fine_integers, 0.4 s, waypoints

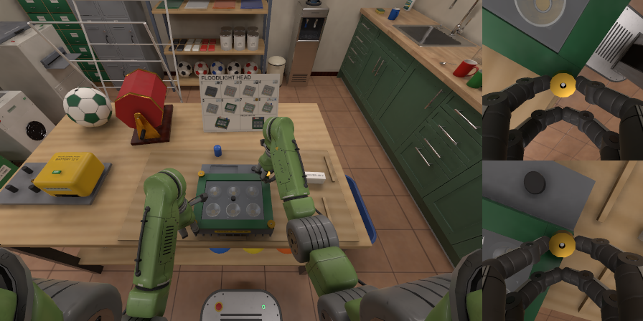R 545 -111 123, 0 0 -100, 39 -92 0, 21, tips 19 -18 146, 18 19 146, -18 4 141, -18 -6 141. L 346 180 124, 0 0 -100, -86 -50 1, 21, tips 19 18 146, 18 -18 146, -18 -5 142, -18 5 142. Base. Head 0 52. Camera 108 0 782, 62 0 -79, 0 -100 0
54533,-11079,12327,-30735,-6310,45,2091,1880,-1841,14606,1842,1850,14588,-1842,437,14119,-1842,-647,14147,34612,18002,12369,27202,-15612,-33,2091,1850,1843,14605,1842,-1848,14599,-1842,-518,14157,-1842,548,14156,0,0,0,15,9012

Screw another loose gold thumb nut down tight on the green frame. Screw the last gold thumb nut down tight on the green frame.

54717,-9402,12488,-30099,8865,59,625,1879,-201,13915,1842,-404,13649,-1842,-400,13737,-1842,185,13770,36334,18123,12433,16808,-26528,-3,603,1871,248,13984,1842,442,13655,-1842,371,13751,-1842,-342,13749,7,5,-2,17,9011
